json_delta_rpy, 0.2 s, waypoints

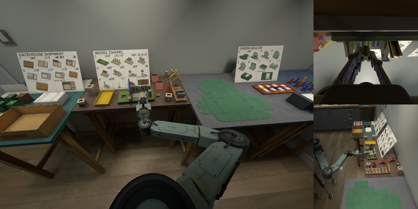R 792 40 900, 100 8 -5, -8 100 1, 21. Base. Head -5 43. Camera 239 -7 1346, 73 -7 -68, -9 -100 0

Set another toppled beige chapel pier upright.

{"arm": {"position": {"x": 4.4, "y": 0.9, "z": 11.1}, "rotation": {"roll": -0.8, "pitch": 8.6, "yaw": -0.1}, "grip": 0.00}, "base": {"forward": 0.1, "left": 0.1, "turn_left": 0.0}}
